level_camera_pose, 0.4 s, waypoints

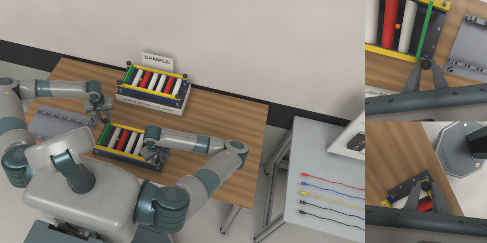R -109 1342 588, 0 100 0, -79 0 -61, 26. L -387 1343 817, 0 100 0, -99 0 -15, 26. Base. Camera 2235, 1 86 52, 100 -1 0
R473835397500600500421500439026 L403836454500600500401500485026 B500500500

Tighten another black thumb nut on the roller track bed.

R473835397500600500421500439041 L403836454500600500401500486036
